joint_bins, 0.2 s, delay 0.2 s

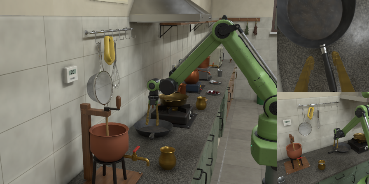R joints 4 37 137 1 87 -106, 771 -41 123, 4 1 -100, -98 -22 -4, 50. Torso joints 299. Camera 206 1754 787, 34 -91 -24, -94 -34 0

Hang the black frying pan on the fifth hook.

127 130 130 126 129 127 133 128
